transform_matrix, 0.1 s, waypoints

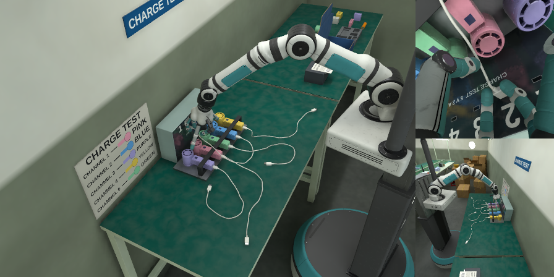R 709 340 133, 31 6 -95, 93 19 31, 42, tips 0 -23 146, 109 -35 132, 14 30 149, -15 27 149, -113 -36 129. Base. Camera -249 1256 1218, 53 -54 -65, -75 -65 -7
matrix: -0.196 0.931 0.307 0.709 0.981 0.186 0.062 0.340 0.000 0.313 -0.950 0.133; gripper: 0.042; thumb: 0.000 -0.023 0.146; index: 0.109 -0.035 0.132; middle: 0.014 0.030 0.149; ring: -0.015 0.027 0.149; little: -0.113 -0.036 0.129
base: 0.000 0.000 0.000

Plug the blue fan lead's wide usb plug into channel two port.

matrix: -0.197 0.930 0.310 0.709 0.980 0.186 0.064 0.340 0.001 0.317 -0.949 0.133; gripper: 0.026; thumb: 0.000 -0.022 0.146; index: 0.112 -0.037 0.129; middle: 0.008 0.018 0.146; ring: -0.011 0.016 0.146
